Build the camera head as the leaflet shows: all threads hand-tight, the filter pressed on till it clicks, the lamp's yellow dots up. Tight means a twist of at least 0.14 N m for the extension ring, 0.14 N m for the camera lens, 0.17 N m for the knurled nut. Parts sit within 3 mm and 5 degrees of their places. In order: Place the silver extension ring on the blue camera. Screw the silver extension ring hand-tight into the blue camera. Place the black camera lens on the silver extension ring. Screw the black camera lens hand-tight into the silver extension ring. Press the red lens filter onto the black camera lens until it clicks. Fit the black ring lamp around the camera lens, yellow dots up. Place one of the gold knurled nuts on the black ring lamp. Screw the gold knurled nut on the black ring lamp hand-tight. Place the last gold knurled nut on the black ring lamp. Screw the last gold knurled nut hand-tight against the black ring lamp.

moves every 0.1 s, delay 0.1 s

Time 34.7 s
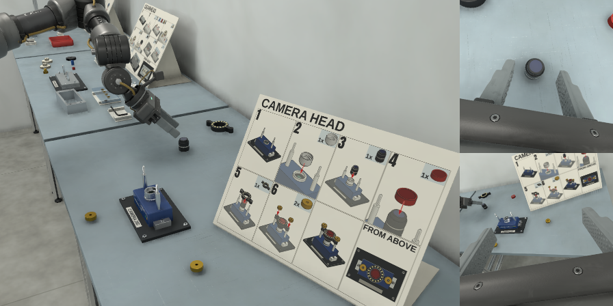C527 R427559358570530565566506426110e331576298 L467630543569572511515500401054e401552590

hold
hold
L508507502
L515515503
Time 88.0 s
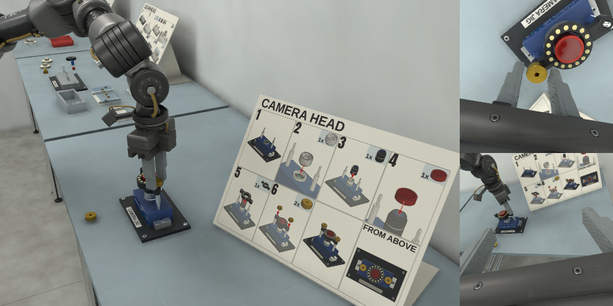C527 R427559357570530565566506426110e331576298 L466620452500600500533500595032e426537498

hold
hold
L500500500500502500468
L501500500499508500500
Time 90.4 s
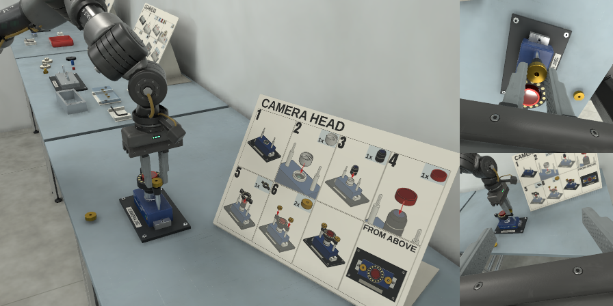C527 R427559358570530565566506426110e331576298 L466620453500600501408500461024e423531497

L501500499499535500500
L501499499500512500500
L501499499500502500500
hold
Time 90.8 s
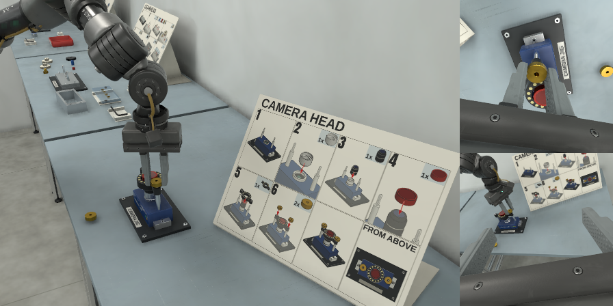C527 R427559358570530565566506426110e331576298 L466620453500600501400500502024e423531496

L500500500500500500500
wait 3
L500499499500497500514
L500499499499492500509
L500499499499473499500
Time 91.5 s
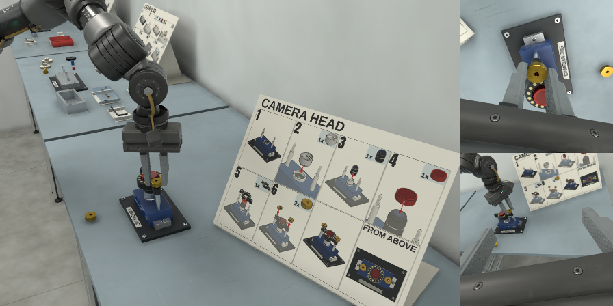C527 R427559358570530565566506426110e331576298 L466620453500600501400500501024e423531496

L500500500500453500500
L501500500500443500500
L500500500500442500500
L499500501500442500500e503507501
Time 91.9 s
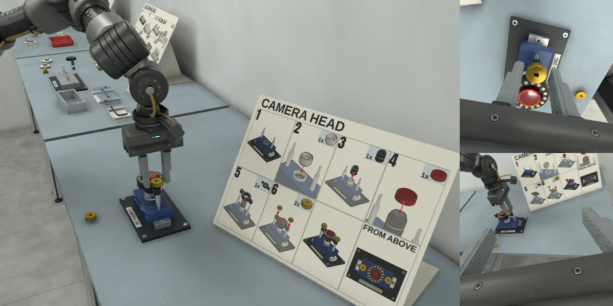C527 R427559358570530565566506426110e331576298 L466620452500600500416500445033e425535498

L500500501500442500500e500500499
L500500500500442500500e500500498
L500500500500441500500e500500499
L500500500500442500500e500501500
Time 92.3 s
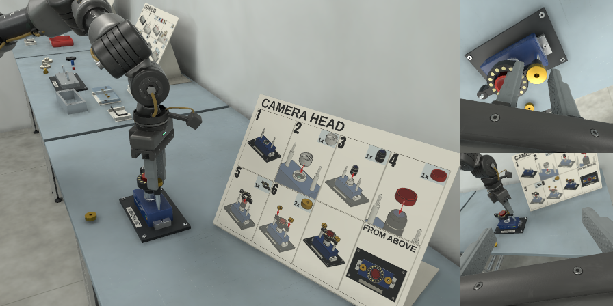C527 R427559358570530565566506426110e331576298 L466620453500600500486500401033e425536498

L500500500500443500500e500500500
L499500500500442500500e500499499
L499500500500441500500e500500500
L500500500500441500500e499499500
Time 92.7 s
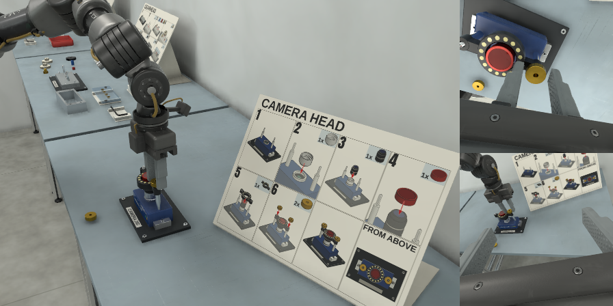C527 R427559358570530565566506426110e331576298 L466620453500600500566500425033e425536498

L500500501500442500500e500500500
L500499500500442500500e500500500
L500499500500441500500e500500500
L500500500500441500500e500501500
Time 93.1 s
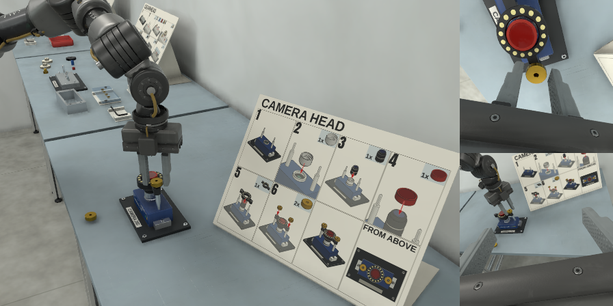C527 R427559358570530565566506426110e331576298 L466620453500600500600500501033e425536498

L500500500500441500500e500501501
L500500500500442500500e499499501
L500500501500446500468
L499500500500468500500
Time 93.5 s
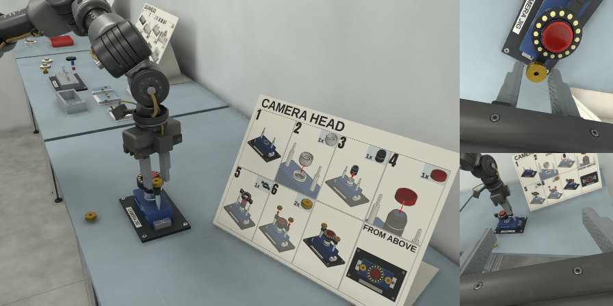C527 R427559358570530565566506426110e331576298 L466620452500600500564500577033e425536498

L500500501500495500500
L500500501500525500500
L500500500500548500500e495488498
L500500500500558500500
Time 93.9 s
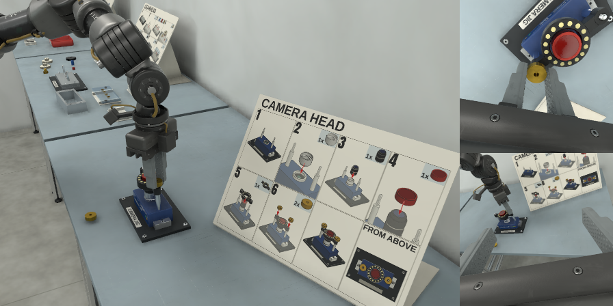C527 R427559358570530565566506426110e331576298 L466620452500600500553500585024e426537498

L500500500500560500500
L500500501500559500500
L500500501500560500500e497493498
L500500501500560500500e500499499
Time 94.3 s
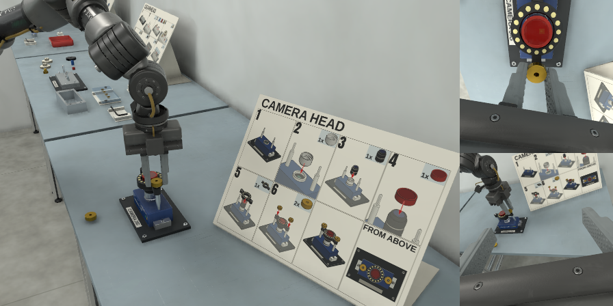C527 R427559358570530565566506426110e331576298 L466620452500600500599500515024e423532497

L500500501500560500500e501501499
L500500501500559500500e500500499
L501500501500559500500e499499499
L501500500500560500500e500501499
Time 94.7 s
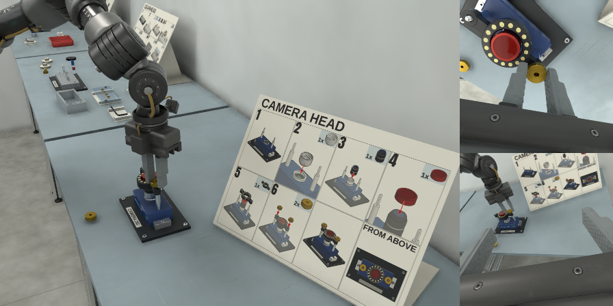C527 R427559358570530565566506426110e331576298 L466620452500600500574500433024e423531497

L501500500500560499500e500500500
L501500500500559499500e500500501
L501500500500559500500e499499500
L501500500500560500500e499498500
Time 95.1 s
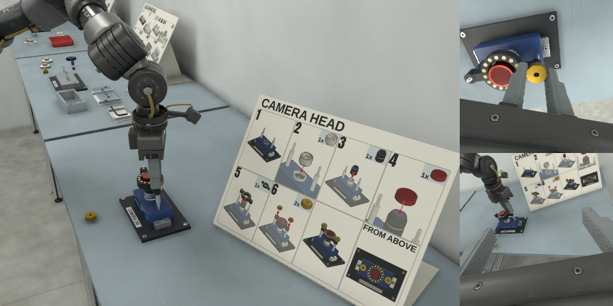C527 R427559358570530565566506426110e331576298 L466620452500600500497500400024e423531497

L500500500500560500500e500500500
L500500500500560500500e500500501
L500500500500560500500e500500501
L500500500500559500500e500500501
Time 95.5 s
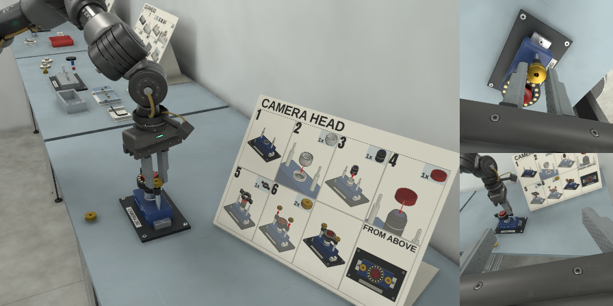C527 R427559358570530565566506426110e331576298 L466620452500600500420500439024e423531496

L500500500500556500500e500500501
L500500500500535500500
L500500500500513500500
hold
